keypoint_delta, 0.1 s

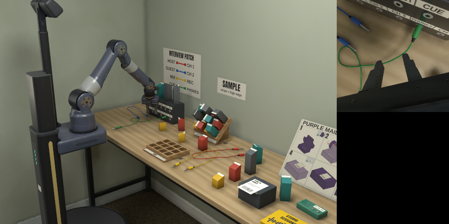R -115 796 2413, 8 94 33, 97 1 -25, 40. Base. Camera 884, 0 31 95, 100 1 0

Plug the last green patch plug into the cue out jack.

R492500494484499492487499512 B500500500
